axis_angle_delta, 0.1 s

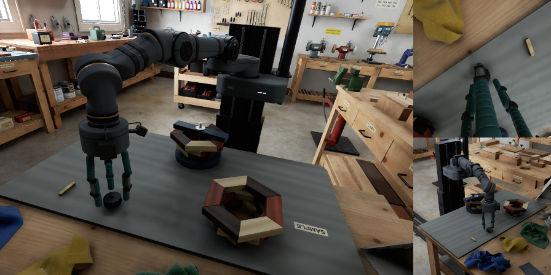R 723 -182 49, 4 -1 -100, 26 -97 2, 58. Base. Camera 1058 161 459, -85 -26 -47, -33 94 8

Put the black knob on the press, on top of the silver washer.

position: 0.2 0.0 -1.4; rotation: -0.57 -0.78 -0.25 0.1; gripper: 3.3
